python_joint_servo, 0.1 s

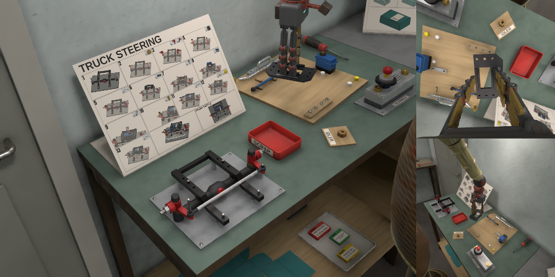R joints -2 21 36 89 -1 34 -27, 591 19 1039, 0 -1 -100, -49 87 -1, 51. Torso joints 415. Base. Camera -200 773 1621, 68 -40 -61, -55 -83 -7
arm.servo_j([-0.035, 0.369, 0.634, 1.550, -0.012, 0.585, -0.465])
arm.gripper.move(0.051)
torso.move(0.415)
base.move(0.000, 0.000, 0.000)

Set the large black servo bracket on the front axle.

arm.servo_j([-0.129, 0.344, 0.646, 1.581, -0.003, 0.573, -0.544])
arm.gripper.move(0.042)
